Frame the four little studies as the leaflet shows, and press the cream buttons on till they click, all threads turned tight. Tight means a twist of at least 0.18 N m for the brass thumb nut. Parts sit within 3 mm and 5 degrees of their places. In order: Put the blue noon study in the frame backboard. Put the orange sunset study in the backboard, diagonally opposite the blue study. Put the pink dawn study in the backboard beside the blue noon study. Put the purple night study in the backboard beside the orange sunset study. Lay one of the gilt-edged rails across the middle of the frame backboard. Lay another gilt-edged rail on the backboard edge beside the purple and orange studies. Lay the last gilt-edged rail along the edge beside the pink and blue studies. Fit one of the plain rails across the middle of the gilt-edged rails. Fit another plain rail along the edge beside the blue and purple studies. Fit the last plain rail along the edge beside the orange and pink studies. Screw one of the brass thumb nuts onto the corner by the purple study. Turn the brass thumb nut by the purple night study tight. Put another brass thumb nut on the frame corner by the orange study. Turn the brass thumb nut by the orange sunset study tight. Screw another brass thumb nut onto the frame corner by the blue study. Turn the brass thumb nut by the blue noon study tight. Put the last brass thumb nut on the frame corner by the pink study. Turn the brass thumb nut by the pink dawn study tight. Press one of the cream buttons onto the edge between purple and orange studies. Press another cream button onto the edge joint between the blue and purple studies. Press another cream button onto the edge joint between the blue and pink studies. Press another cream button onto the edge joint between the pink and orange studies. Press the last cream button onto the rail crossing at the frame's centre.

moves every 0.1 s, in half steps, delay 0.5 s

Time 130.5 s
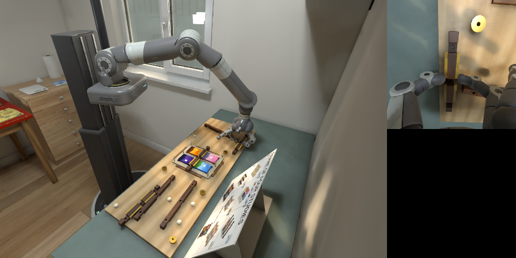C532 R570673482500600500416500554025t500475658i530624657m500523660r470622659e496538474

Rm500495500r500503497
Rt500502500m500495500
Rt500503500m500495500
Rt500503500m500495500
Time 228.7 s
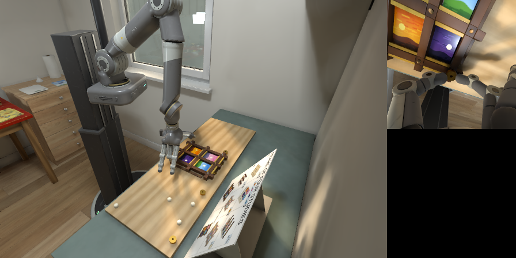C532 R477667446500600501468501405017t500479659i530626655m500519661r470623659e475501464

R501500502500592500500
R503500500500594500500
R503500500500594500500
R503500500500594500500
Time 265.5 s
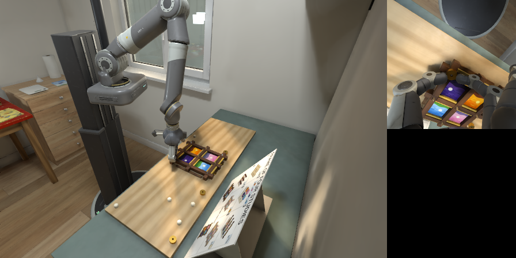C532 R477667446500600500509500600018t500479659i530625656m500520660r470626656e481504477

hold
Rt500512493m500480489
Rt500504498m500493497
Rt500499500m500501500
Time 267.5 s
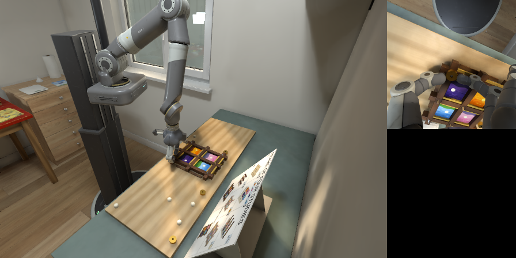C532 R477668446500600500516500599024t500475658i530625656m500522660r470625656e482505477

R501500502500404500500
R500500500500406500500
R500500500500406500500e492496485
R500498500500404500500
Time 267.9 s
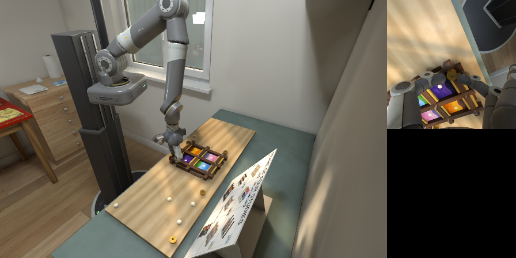C532 R477668446500600500449500586024t500475658i530625656m500522660r470625656e480504475

R500498497500404500500
R500500500500412500500
R500500500500424500500
R500498500500446500500
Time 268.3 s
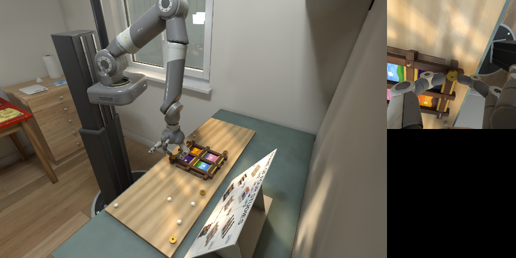C532 R477668446500600500404500529024t500475658i530625656m500522660r470625656e480503473

hold
R498500501500496500500
hold
hold
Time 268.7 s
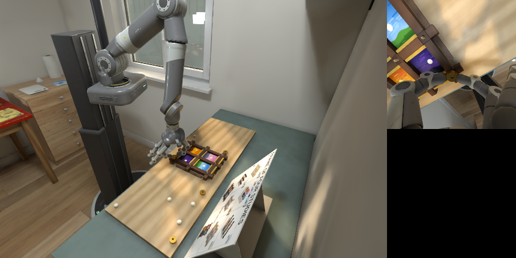C532 R477667446500600500409500459024t500475658i530625656m500522660r470625656e478503471

Rt500505500m500495500
hold
Rm500495500
Rt500503500m500500499
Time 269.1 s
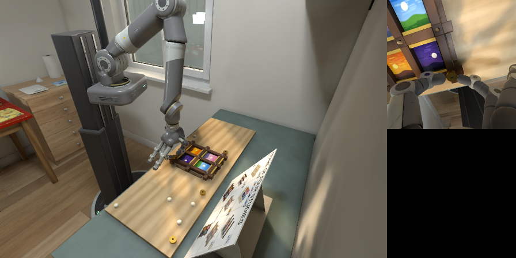C532 R477667446500600500421500438024t500475658i530625656m500522660r470625656e478502470

Rt500501499i500498501m500494497r500499501
Rt500507496i500494505m500485492r500496504
Rt500512493i500493506m500476486r500492507
Rt500514491i500492506m500474484r500491507
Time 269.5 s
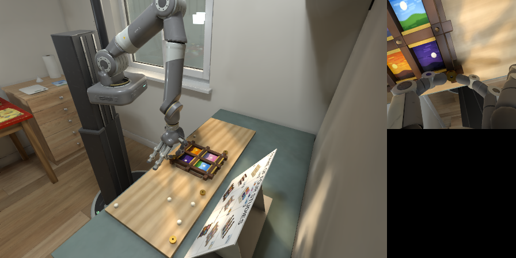C532 R477667446500600500421500439018t500479658i530625656m500520661r470625656e478502470

Rt500515491i500492506m500473484r500492507
Ri500492506r500492506
Ri500492505r500492505
Ri500492505r500492505
Ri500492505r500493504
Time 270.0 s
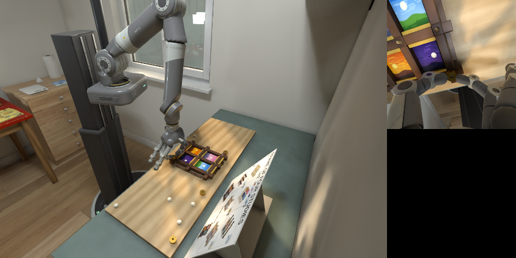C532 R477667446500600500421500439017t500479658i530619661m500520660r470620661e478502470

Ri500492505r500492505
Ri500492504r500493504
Ri500493504r500495503
Ri500494503
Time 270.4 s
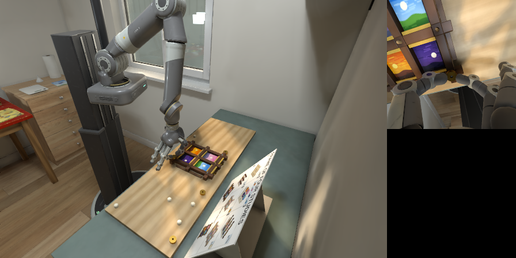C532 R477667446500600500421500439017t500479658i530609669m500520661r470609669e478502470

Ri500515491r500512492
Ri500515492r500514491
Ri500515491r500514491
Ri500514490r500514490
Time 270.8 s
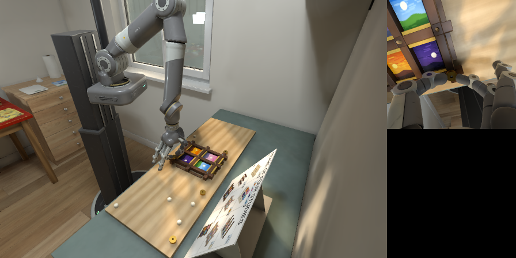C532 R477667446500600500421500439017t500479658i530599674m500520661r470601674e478502470

Rr500513489
Ri500509492
Ri500505495r500505495
hold
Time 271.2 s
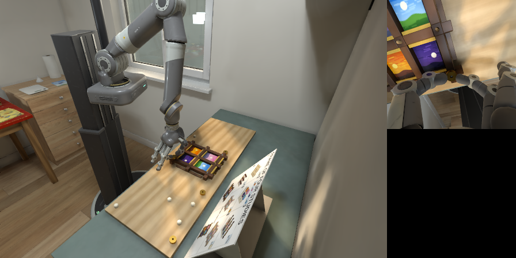C532 R477667446500600500421500439017t500479658i530611668m500520661r470611668e478502470

hold
hold
R501502502500528500500
R501502502500556500500
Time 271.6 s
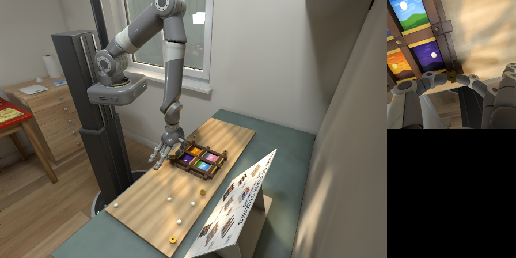C532 R477667446500600500421500439017t500479658i530621660m500520661r470621660e478502470

R501504502502570499500
R501504502502576499500
R501504502500572500500
R501504502500560500500
R504504502500548500500
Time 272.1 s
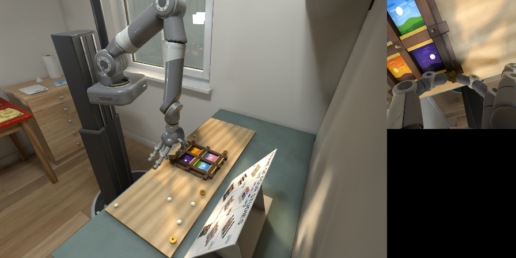C532 R477667446500600500413500450018t500479658i530621661m500520661r470623659e478502470

R503504500500538500500
R503504500500522500500
hold
hold
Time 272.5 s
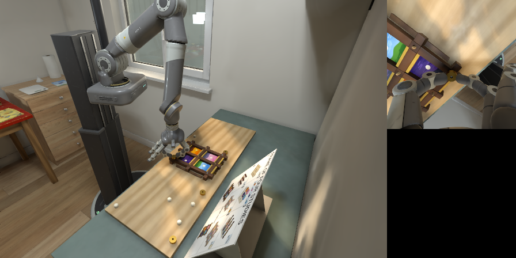C532 R476667446500600500400500499018t500479658i530621661m500520661r470623659e479503471

R504504502500518500500
R504504502500534500500
R503504500500538500500
R504504499500536500500
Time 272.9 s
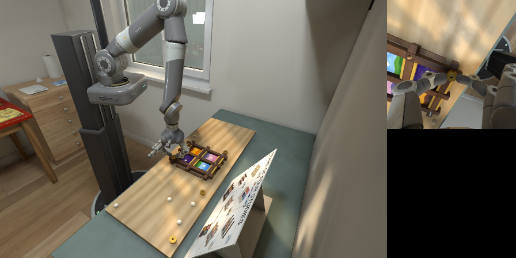C532 R476667446500600500402500520018t500479658i530621661m500520661r470623659e479503472

R504504499500524500500
hold
hold
R504504499500518500500
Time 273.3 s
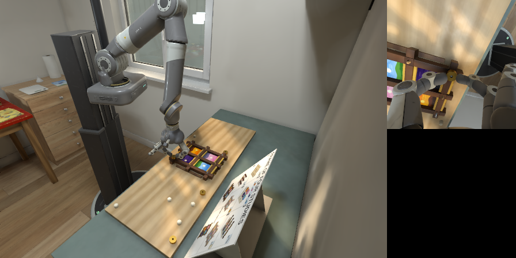C532 R476667446500600500406500534017t500479658i530621661m500519661r470623659e479503472

R504504499500534500500
R504504499499540498500
R504504499499538498500
R504504499500526500500
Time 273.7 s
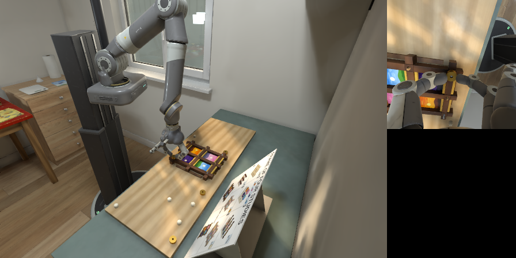C532 R476667446500600500411500546017t500479658i530621661m500520661r470623659e479503472

hold
hold
hold
Rt500508496i500503498m500485493r500503498
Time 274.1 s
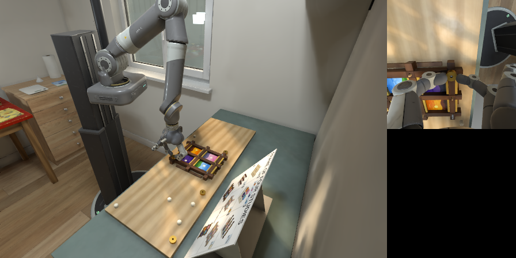C532 R476667446500600500423500564018t500479658i530621661m500520660r470623659e480503473

Rt500500499i500501500m500499500r500501500
Rt500498500m500501500
Rt500497500i500499501m500503500
hold
hold
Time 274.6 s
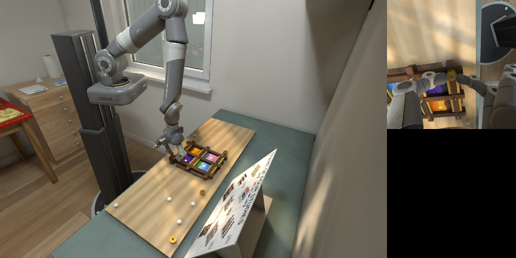C532 R476667446500600500428500569018t500479658i530621661m500520661r470623659e480503473

Rr500501499
Rt500499500m500501501
hold
hold
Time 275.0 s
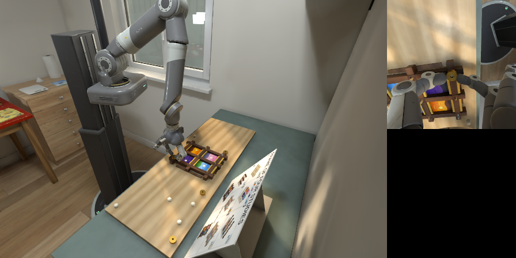C532 R477668446500600500428500569021t500477658i530621660m500521660r470622659e480504473

R500488500t500496500i500502499m500504500r500503497
R499474498500498500500t500497500i500503498
R501460492500494500500i500503497m500502499r500504497
R501456480500486500500m500500499r500505496
R503472449500466500500i500502498
R504492417500444500500
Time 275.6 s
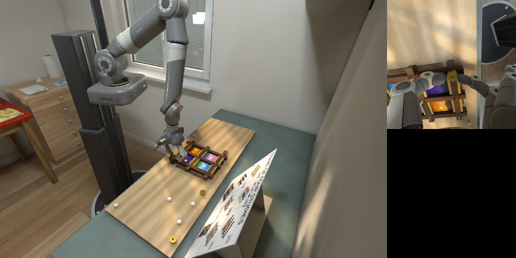C532 R477668446500600500428500570024t500475658i530621661m500523661r470621661e480504473

R507500384500424500500
R509500365500410500500
R508500357500402500500
R508500355500400500500
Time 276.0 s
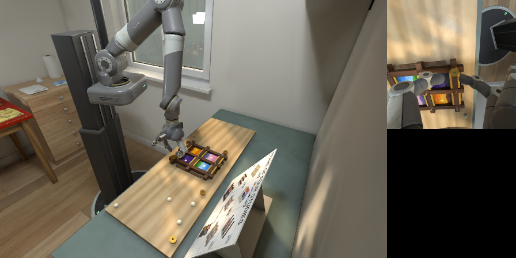C532 R477659443500600500422500563030t500473658i530624658m500526660r470624658e476497476

R506500353500402500500
R508500355499402498500
R508500355499402498500
R508502355499400498500
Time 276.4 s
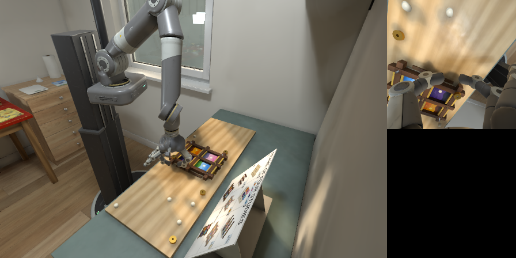C532 R479659417500600500400500507030t500473658i530624657m500526660r470623658e474500463

R509506356499402498500
R510510363499408498500
R507512384499422498500
R506516410499438498500
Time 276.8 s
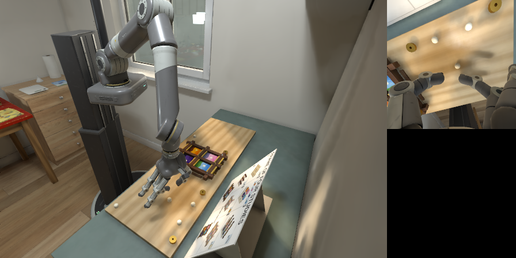C532 R481659384500600501423500436030t500473658i530624657m500526660r470623658e468508442

R506516447499462498500
R506512476499482498500
R505508493499494498500
hold
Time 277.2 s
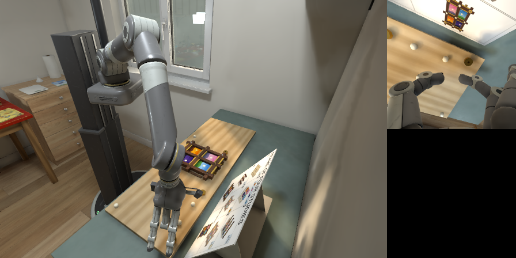C532 R483661353499600501485500401030t500473658i530624657m500526660r470623658e459522423

hold
hold
hold
R500500500
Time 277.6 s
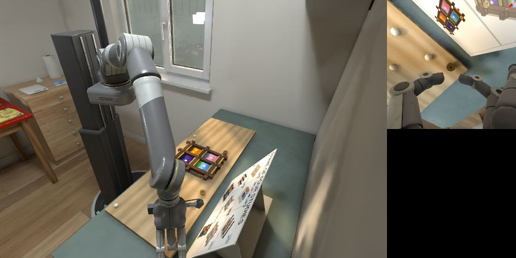C532 R483664343499600501511501401030t500473658i530624657m500526660r470623658e454534415

hold
R500504503
R500510506
R498524504
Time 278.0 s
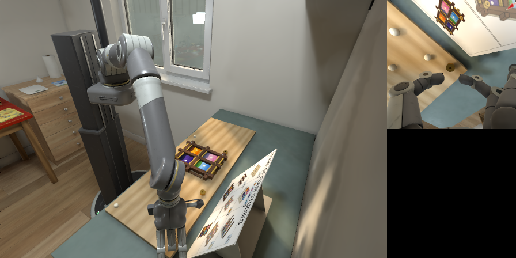C532 R484664343500600500511500401030t500473658i530624657m500526660r470623658e454534414

R498536501
R500540500
R501538502
R500528503
R500514500
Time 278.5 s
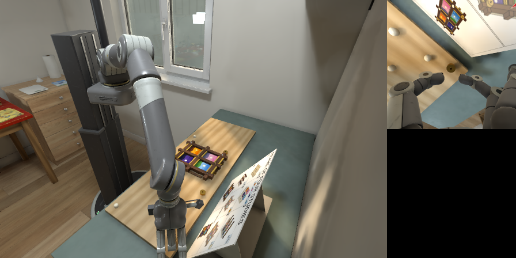C532 R483666343500600500511500401030t500473658i530624657m500526660r470623658e454534414

hold
hold
hold
Rt500505500m500495500
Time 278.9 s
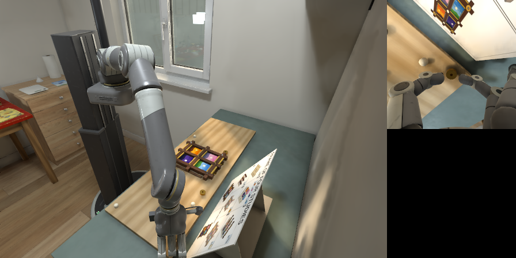C532 R483674344500600501511501401030t500473658i530624657m500526660r470623658e455540413

hold
Rm500495500
Rt500503500m500495500
Rt500503500m500495500
Rt500499500m500499500
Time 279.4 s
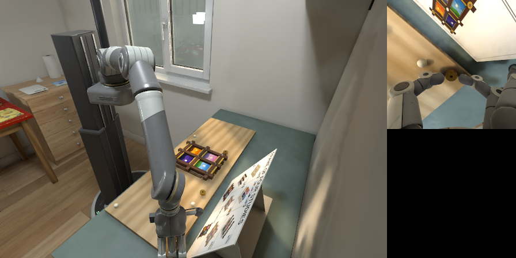C532 R483675343500600500511500401030t500473658i530624657m500526660r470623658e455542413

R500500500500498500500t500501498i500498502m500496497r500499500
Rt500503498i500496504m500494497r500499501
Ri500495505r500499501
Ri500496503
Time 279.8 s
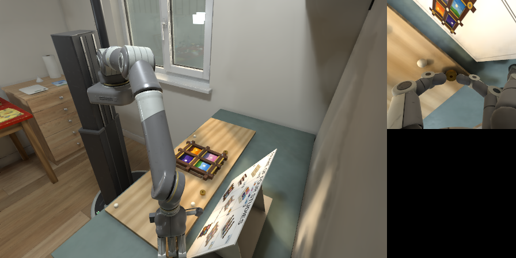C532 R483675343500600500511500401019t500477658i530624657m500520661r470623658e455542413

Ri500499501
Ri500499500r500499500
Ri500498501
R500500500
R500494500i500499501r500497502
